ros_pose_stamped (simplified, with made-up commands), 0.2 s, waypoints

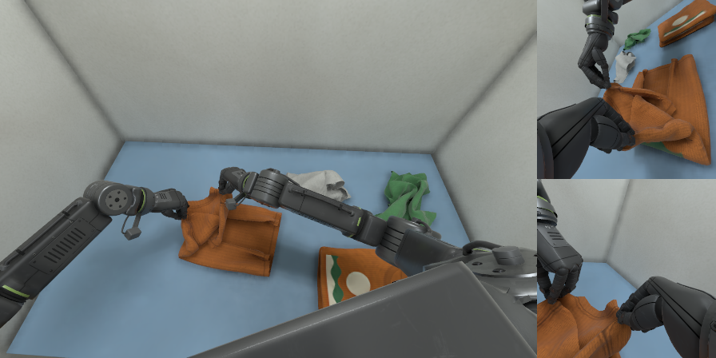R 507 -5 935, 14 42 -90, 96 17 24, 0, tips 11 36 104, 17 39 104, 2 43 107, -11 38 102, -24 40 92. L 478 122 903, 0 0 -100, -28 96 0, 0, tips 11 -36 105, 16 -45 106, 3 -39 104, -11 -39 103, -23 -40 92. Base. Head -17 54. Camera 123 -21 1499, 55 -17 -81, -29 -96 0
right_pose: {position: {x: 0.5068, y: -0.0050, z: 0.9352}, orientation: {x: -0.606, y: -0.762, z: -0.215, w: 0.077}}
right_gripper: {position: 0.0000}
right_thumb: {thumb_x: 0.0114, thumb_y: 0.0362, thumb_z: 0.1045}
right_index: {index_x: 0.0175, index_y: 0.0391, index_z: 0.1044}
right_middle: {middle_x: 0.0025, middle_y: 0.0434, middle_z: 0.1074}
right_ring: {ring_x: -0.0108, ring_y: 0.0378, ring_z: 0.1022}
right_little: {little_x: -0.0236, little_y: 0.0398, little_z: 0.0922}
left_pose: {position: {x: 0.4783, y: 0.1224, z: 0.9027}, orientation: {x: -0.143, y: 0.990, z: -0.001, w: 0.002}}
left_gripper: {position: 0.0000}
left_thumb: {thumb_x: 0.0106, thumb_y: -0.0358, thumb_z: 0.1051}
left_index: {index_x: 0.0156, index_y: -0.0454, index_z: 0.1063}
left_middle: {middle_x: 0.0033, middle_y: -0.0391, middle_z: 0.1039}
left_ring: {ring_x: -0.0108, ring_y: -0.0385, ring_z: 0.1025}
left_little: {little_x: -0.0232, little_y: -0.0398, little_z: 0.0917}
base: {forward: 0.0000, left: 0.0000, turn_left: 0.000}
head: {pan: -0.299, tilt: 0.949}

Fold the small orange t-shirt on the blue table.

right_pose: {position: {x: 0.5088, y: 0.0010, z: 0.9407}, orientation: {x: -0.610, y: -0.760, z: -0.213, w: 0.074}}
right_gripper: {position: 0.0009}
right_thumb: {thumb_x: 0.0180, thumb_y: 0.0697, thumb_z: 0.0841}
right_index: {index_x: 0.0157, index_y: 0.0228, index_z: 0.0953}
right_middle: {middle_x: 0.0046, middle_y: 0.0286, middle_z: 0.0991}
right_ring: {ring_x: -0.0108, ring_y: 0.0377, ring_z: 0.1022}
right_little: {little_x: -0.0235, little_y: 0.0398, little_z: 0.0922}
left_pose: {position: {x: 0.4358, y: 0.1141, z: 0.9344}, orientation: {x: -0.268, y: 0.963, z: -0.002, w: 0.000}}
left_thumb: {thumb_x: 0.0139, thumb_y: -0.0543, thumb_z: 0.0980}
left_index: {index_x: 0.0162, index_y: -0.0318, index_z: 0.1007}
left_middle: {middle_x: 0.0032, middle_y: -0.0384, middle_z: 0.1031}
left_little: {little_x: -0.0236, little_y: -0.0402, little_z: 0.0916}
base: {forward: -0.0001, left: 0.0001, turn_left: 0.000}
head: {pan: -0.298, tilt: 0.949}
